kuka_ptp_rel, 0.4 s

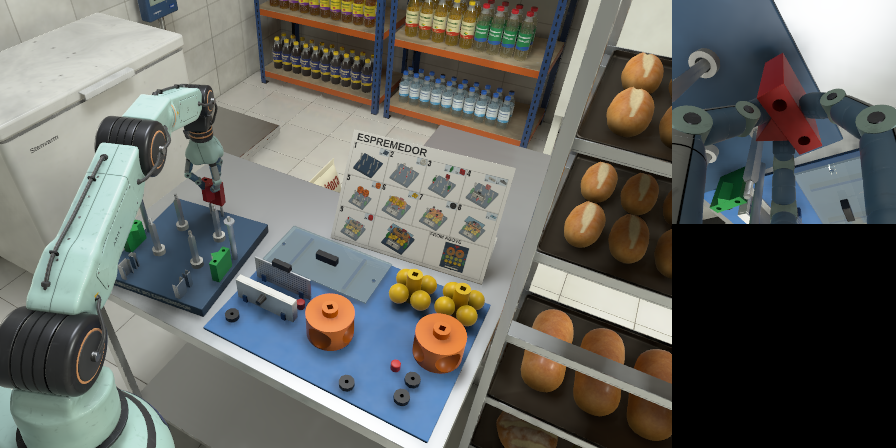R joints -23 58 45 -3 69 77, 611 273 140, 0 0 -100, 61 -80 0, 21, tips 0 -17 144, 19 10 145, -15 8 144. Torso joints 273. Base. Camera -236 -592 1022, 65 37 -66, 50 -87 1

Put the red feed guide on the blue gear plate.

PTP_REL {A1 -0.27, A2 -0.22, A3 1.75, A4 -1.12, A5 -1.73, A6 0.73}
GRIP(6.4)
